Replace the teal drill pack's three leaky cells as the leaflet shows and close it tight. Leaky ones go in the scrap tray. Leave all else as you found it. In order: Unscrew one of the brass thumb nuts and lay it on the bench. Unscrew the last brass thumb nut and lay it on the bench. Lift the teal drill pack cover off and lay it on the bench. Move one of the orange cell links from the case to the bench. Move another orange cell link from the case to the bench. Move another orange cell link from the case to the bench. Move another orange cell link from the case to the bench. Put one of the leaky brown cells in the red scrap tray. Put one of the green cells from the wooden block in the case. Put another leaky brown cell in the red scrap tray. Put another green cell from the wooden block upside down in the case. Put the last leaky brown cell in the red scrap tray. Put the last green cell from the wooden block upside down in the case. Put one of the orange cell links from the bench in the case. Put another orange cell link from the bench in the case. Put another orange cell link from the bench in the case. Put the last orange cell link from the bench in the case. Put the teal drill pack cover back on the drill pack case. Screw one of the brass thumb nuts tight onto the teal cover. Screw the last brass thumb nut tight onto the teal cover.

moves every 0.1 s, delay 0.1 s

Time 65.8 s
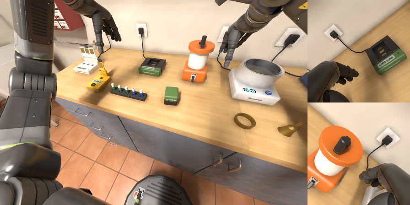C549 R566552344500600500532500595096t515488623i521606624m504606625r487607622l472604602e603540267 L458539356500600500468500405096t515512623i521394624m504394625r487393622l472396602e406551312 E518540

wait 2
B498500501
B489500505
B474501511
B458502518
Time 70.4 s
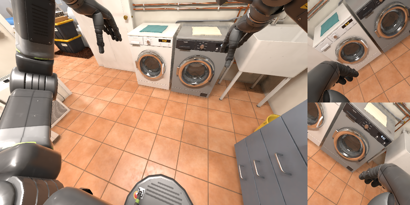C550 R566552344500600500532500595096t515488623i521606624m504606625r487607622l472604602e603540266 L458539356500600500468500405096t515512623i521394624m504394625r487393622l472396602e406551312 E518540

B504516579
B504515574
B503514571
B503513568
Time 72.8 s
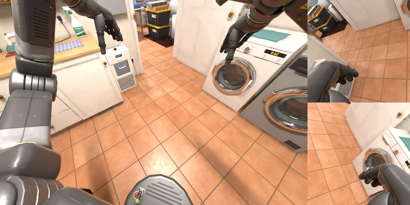C549 R566552344500600500532500595096t515488623i521606624m504606625r487607622l472604602e603540266 L460540356502600505468506405096t515512623i521394624m504394625r487393622l472396602e404552311 E518540

L520506494516500495500
L523507494518500494500
L525508493520500494500
L526509493520500494500
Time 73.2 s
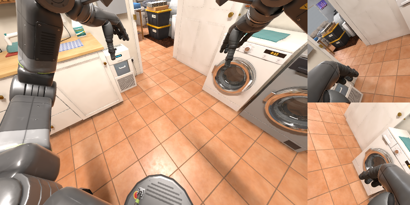C549 R566552344500600500532500595096t515488623i521606624m504606625r487607622l472604602e603540267 L467543355508597524469526408096t515512623i521394624m504394625r487393622l472396602e402557310 E518540

L526509493520500494500
L526510493520500493500
L526510493520500493500
L526511493520500493500
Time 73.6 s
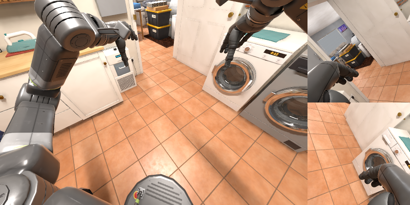C549 R566552344500600500532500595096t515488623i521606624m504606625r487607622l472604602e603540267 L477546354516586548473551418096t515512623i521394624m504394625r487393622l472396602e400564309 E518540

L526510493520500494500
L526510493520500494500
L525510494520500494500
L524510494519501494500
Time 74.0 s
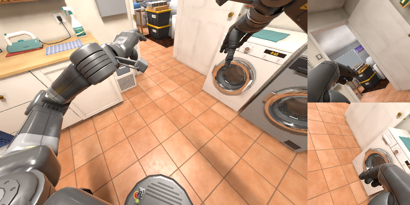C549 R566552344500600500532500595096t515488623i521606624m504606625r487607622l472604602e603540267 L488550352523567571479575437096t515512623i521394624m504394625r487393622l472396602e402575308 E518540

L521509495517501494500
L518506495514500495500e509520499
L513505496511500496500
L509502497508500498500
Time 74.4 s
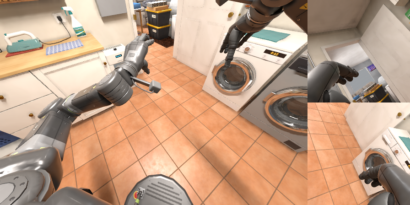C549 R566552344500600500532500595096t515488623i521606624m504606625r487607622l472604602e603540267 L494553351527552581484586451096t515512623i521394624m504394625r487393622l472396602e405582307 E518540

hold
L502500499
hold
hold
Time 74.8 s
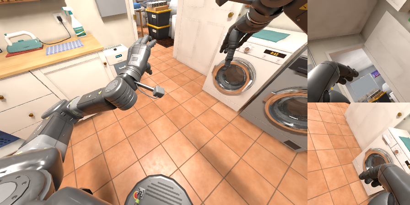C549 R566552344500600500532500595096t515488623i521606624m504606625r487607622l472604602e603540267 L496553351528547584485588455096t515512623i521394624m504394625r487393622l472396602e406585307 E518540

hold
hold
L500498499
L500497498
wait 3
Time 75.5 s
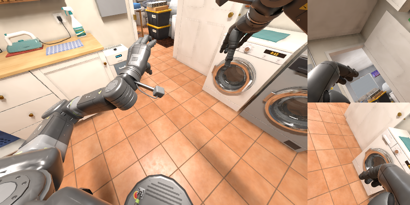C549 R566552344500600500532500595096t515488623i521606624m504606625r487607622l472604602e603540267 L496553351528547584485588455096t515512623i521394624m504394625r487393622l472396602e407584307 E518540

hold
Re502492496
Re503484493
Re504479490
Re504479489
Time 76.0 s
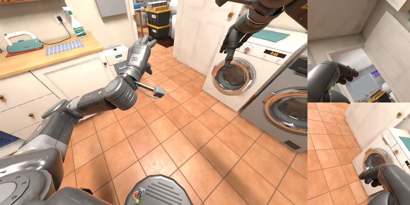C549 R566553344500600500532500595096t515488623i521606624m504606625r487607622l472604602e604538265 L496553351528547584485588455096t515512623i521394624m504394625r487393622l472396602e407584307 E518540

R501502500501501503500e504485491
R500510503503502509500
R499518506504504517500
R498527507505507525500
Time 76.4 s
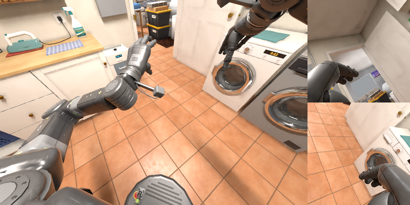C549 R566555345494600502533500594096t515488623i521606624m504606625r487607622l472604602e606533262 L496553351528547584485588455096t515512623i521394624m504394625r487393622l472396602e407585307 E518540

R497531507506509533500
R494532505506512540500
R492529502505513545500
R490523499504514548500
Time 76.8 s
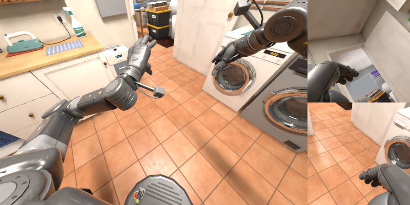C549 R562566349453587513543510590096t515488623i521606624m504606625r487607622l472604602e613547258 L496553351528547583485588455096t515512623i521394624m504394625r487393622l472396602e406585307 E518540

R490515496502514548500
R491507493500514549500
R493500491498513549500
R495495489497512548500e510533473
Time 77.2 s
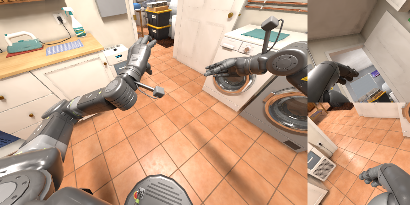C549 R557570348414543527544536582096t515488623i521606624m504606625r487607622l472604602e620565248 L496553351528547584485588455096t515512623i521394624m504394625r487393622l472396602e406584307 E518540

R497490488496511548500e508529474
R499485487496510548500
R503482487495509548500
R506479486495508550500
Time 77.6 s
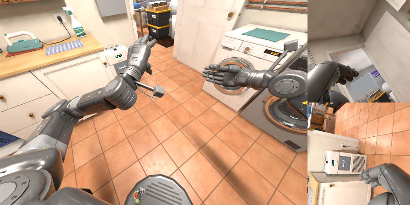C549 R556562344411481541520564574096t515488623i521606624m504606625r487607622l472604602e624578236 L496553351528547584485588455096t515512623i521394624m504394625r487393622l472396602e406584307 E518540

R509477486494506551500
R511476486494505550500
R513476487494503549500
R515477486495502549500
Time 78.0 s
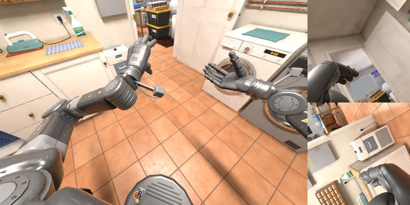C549 R561553340438439549486571569096t515488623i521606624m504606625r487607622l472604602e623585230 L496553351528547584485588455096t515512623i521394624m504394625r487393622l472396602e406584307 E518540

R518479487495501549500
R520480487495500550500
R521482487495499550500
R521485487496498550500
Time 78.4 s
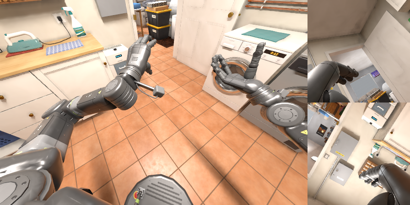C549 R570545335486417554445552566096t515488623i521606624m504606625r487607622l472604602e623589225 L496553351528547584485588455096t515512623i521394624m504394625r487393622l472396602e406584308 E518540

R521488488497498550500
R521491489497497551500
R521495489498496551500
R519498490499496549500
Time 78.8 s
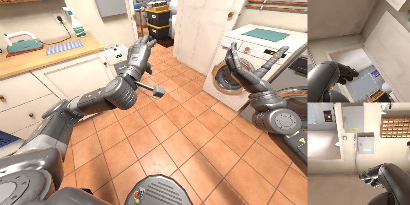C549 R580542331537428558422510562096t515488623i521606624m504606625r487607622l472604602e619598225 L496553351528547584485588455096t515512623i521394624m504394625r487393622l472396602e406584308 E518540

R516501490499495549500e477527508
R513503491499494549500e476524511
R510506491499493550500e473524513
R506509492500493550500e469525515
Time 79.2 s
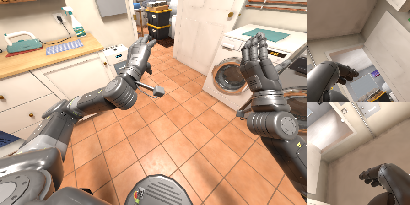C549 R588544328569464563428460556096t515488623i521606624m504606625r487607622l472604602e611608227 L496553351528547584485588455096t515512623i521394624m504394625r487393622l472396602e407584308 E518540

R502509493500492549500e466523517
R497509493500491548500e464521519
R492508494500490548500e462519521
R486508494501488548500e460516522
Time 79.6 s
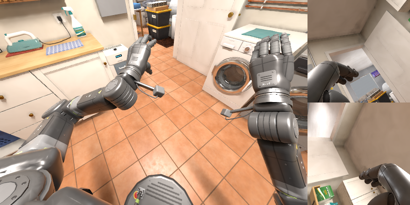C549 R588550326570510571461423550096t515488623i521606624m504606625r487607622l472604602e599616233 L496553351528547584485588455096t515512623i521394624m504394625r487393622l472396602e407584308 E518540

R482505494501487546500
R480503493501487542500
R482499494501489534500e476503516
R486498496501492523500e487500510
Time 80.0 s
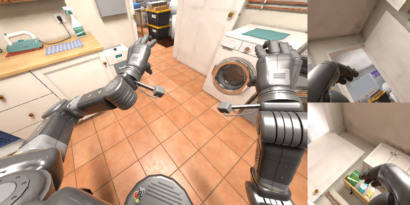C549 R580553325537544582506411545096t515488623i521606624m504606625r487607622l472604602e582622242 L496553351528547584485588455096t515512623i521394624m504394625r487393622l472396602e407584308 E518540

R491497497501495513500
R497499498501498506500
hold
R500499499
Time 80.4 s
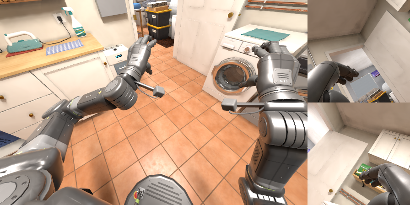C549 R577553324528547584515412544096t515488623i521606624m504606625r487607622l472604602e581622244 L496553351528547584485588455096t515512623i521394624m504394625r487393622l472396602e407584308 E518540

hold
hold
Re495502502
Re487504503
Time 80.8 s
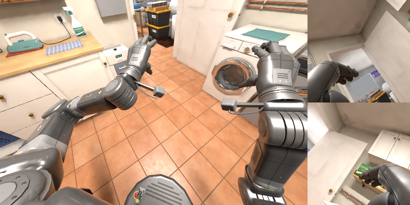C549 R577553324528547584515412544096t515488623i521606624m504606625r487607622l472604602e580622244 L496553351528547584485588455096t515512623i521394624m504394625r487393622l472396602e407584308 E518540

hold
hold
hold
hold
Le505509498
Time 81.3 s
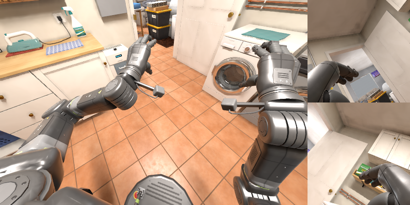C549 R577553324528547584515412544096t515488623i521606624m504606625r487607622l472604602e577623245 L496553351528547584485588455096t515512623i521394624m504394625r487393622l472396602e407584308 E518540

Le512524495
Le521537492
Le526543490
R501499499 Le530543488
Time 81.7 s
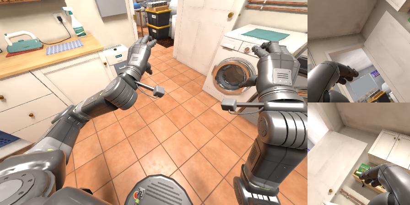C549 R577553324528547584515412544096t515488623i521606624m504606625r487607622l472604602e577623244 L496553351528547583485588455096t515512623i521394624m504394625r487393622l472396602e410592306 E518540

Le534541486
Le538540483
Le541538481
Le544535480
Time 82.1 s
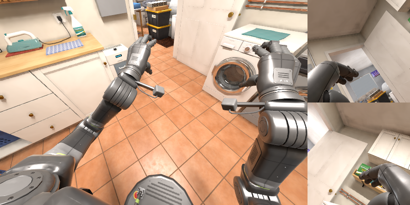C549 R577553324528547584515412544096t515488623i521606624m504606625r487607622l472604602e577623245 L496553351528547583485588455096t515512623i521394624m504394625r487393622l472396602e422607301 E518540

Le547532478
Le550528477
Le552523475
Le546517478
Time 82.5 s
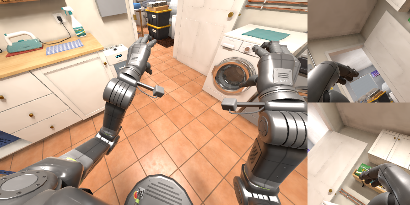C549 R577553324528547584515412544096t515488623i521606624m504606625r487607622l472604602e577623245 L496553351528547583485588455096t515512623i521394624m504394625r487393622l472396602e439619293 E518540

hold
hold
hold
hold
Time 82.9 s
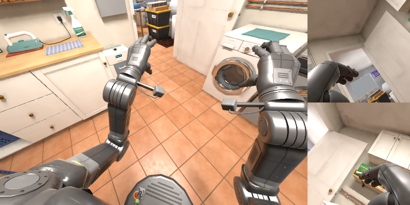C549 R577553324528547584515412544096t515488623i521606624m504606625r487607622l472604602e577623245 L496553351528547584485588455096t515512623i521394624m504394625r487393622l472396602e451623287 E518540

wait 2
B504499501
B512498502
B521497504
B529496505
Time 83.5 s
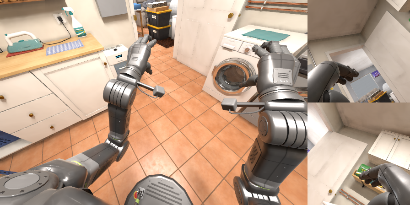C549 R577553325528546584515411544096t515488623i521606624m504606625r487607622l472604602e578623247 L496552351528547584485588456096t515512623i521394624m504394625r487393622l472396602e452623290 E518540

B537494506
B545493507
B551492509
B558492510
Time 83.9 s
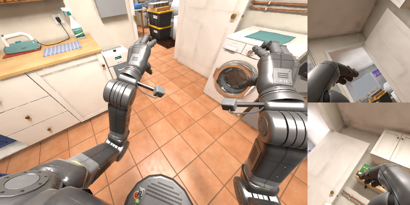C549 R577553324528547584515412544096t515488623i521606624m504606625r487607622l472604602e577623245 L496553351528547584485588456096t515512623i521394624m504394625r487393622l472396602e451623288 E518540

B563491511
B566490511
B568490512
B570490512
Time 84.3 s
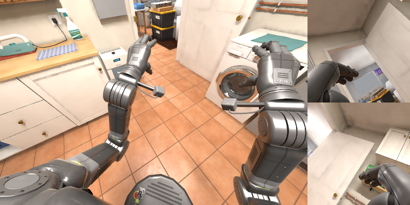C549 R577553324528547584515412544096t515488623i521606624m504606625r487607622l472604602e577623244 L496553351528547584485588455096t515512623i521394624m504394625r487393622l472396602e451623287 E518540

B570490512
B570489512
B568489512
B565490511
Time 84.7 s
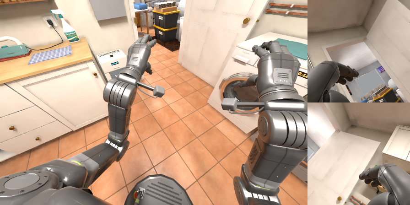C549 R577553324528547584515412544096t515488623i521606624m504606625r487607622l472604602e577623245 L496553351528547584485588455096t515512623i521394624m504394625r487393622l472396602e451623287 E518540

B561491510
B556492510
B550493509
B543494508
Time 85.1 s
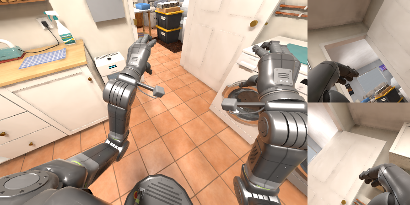C549 R577553324528547584515412544096t515488623i521606624m504606625r487607622l472604602e577623244 L496553351528547584485588455096t515512623i521394624m504394625r487393622l472396602e450623287 E518540

B535494506
B527495505
B518497503
B510499501
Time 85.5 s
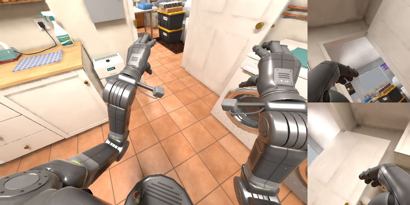C550 R577553324528547584515412544096t515488623i521606624m504606625r487607622l472604602e577623244 L496553350528547584485588455096t515512623i521394624m504394625r487393622l472396602e450623286 E518540

B505499501
B508498501
B516497503
B526495504
